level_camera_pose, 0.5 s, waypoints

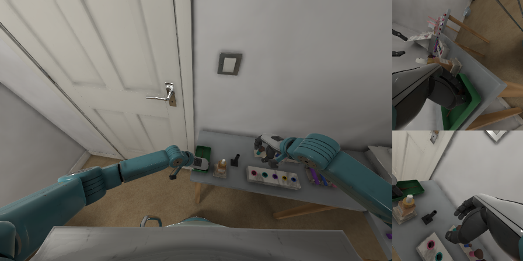R 266 477 264, 0 100 0, -10 0 99, 44, tips 15 18 124, 21 76 126, 4 77 125. L 26 656 291, 6 92 39, -99 0 17, 10, tips 15 -33 124, 21 -57 125, 4 -58 126. Base. Camera 677, 0 78 63, 100 0 0
R566619316500600500490500599044t500500500i500500500m500500500 L506664323506592539401500517010t500500500i500500500m500500500 B500500500

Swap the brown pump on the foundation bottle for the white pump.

L506658321507592539401500517019t500506500i500494500m500495500
